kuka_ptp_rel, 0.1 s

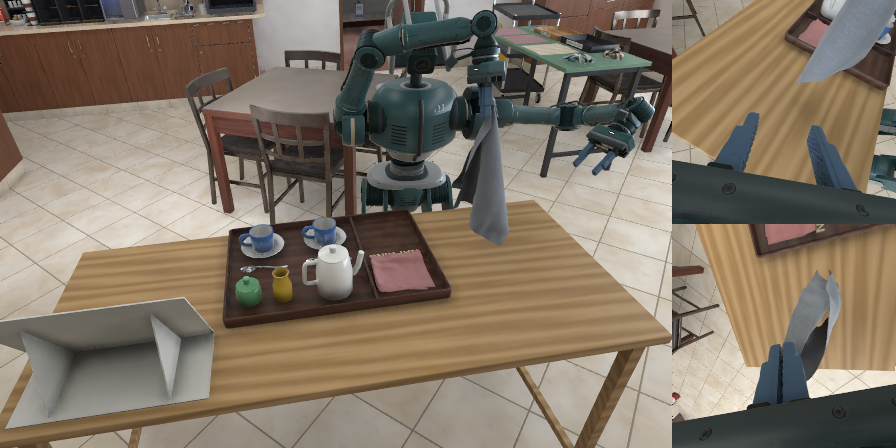R joints 149 -9 -105 61 -44 91 -33, 394 113 440, 30 5 -95, -94 -15 -31, 2. L joints 142 101 -117 96 -50 89 -58, 376 433 260, 35 -70 -62, -89 -45 0, 50. Torso joints 353. Base. Camera 1505 -290 863, -83 0 -56, 3 100 -4

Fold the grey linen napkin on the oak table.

R: PTP_REL {A1 0.05, A2 1.47, A3 -0.13, A4 1.62, A5 -0.28, A6 -0.29, A7 0.11}
R: GRIP(3.4)
L: PTP_REL {A1 -0.48, A2 -0.61, A3 -0.32, A4 0.93, A5 0.49, A6 -1.34, A7 0.51}
SET_base({forward -1.1, left 7.3, turn_left 0.21})
